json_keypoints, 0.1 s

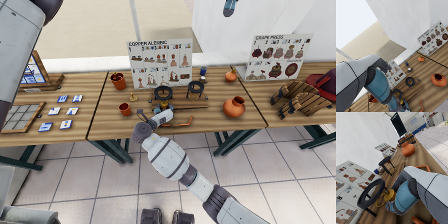R 662 72 34, 90 15 -40, 16 -99 -1, 21, tips 21 29 153, 22 88 155, 9 54 87. L 594 -90 549, 0 0 -100, -100 0 0, 119, tips 21 14 152, 30 -130 154, 6 -130 154. Base. Head 5 55. Camera 200 6 624, 58 5 -82, 9 -100 0
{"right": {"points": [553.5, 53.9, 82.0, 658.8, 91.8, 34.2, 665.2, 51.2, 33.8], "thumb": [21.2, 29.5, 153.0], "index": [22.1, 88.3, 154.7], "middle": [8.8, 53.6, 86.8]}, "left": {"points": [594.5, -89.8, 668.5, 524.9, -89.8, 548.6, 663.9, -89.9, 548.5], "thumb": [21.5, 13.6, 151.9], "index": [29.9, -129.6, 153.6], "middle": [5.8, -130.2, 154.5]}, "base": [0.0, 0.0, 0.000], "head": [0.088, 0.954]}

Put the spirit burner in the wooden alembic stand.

{"right": {"points": [550.4, 54.6, 82.1, 659.2, 85.4, 40.0, 663.4, 59.5, 39.8], "thumb": [22.4, 38.1, 151.1], "index": [23.2, 79.3, 153.4], "middle": [8.8, 53.6, 82.8]}, "base": [-0.1, -0.1, 0.000]}
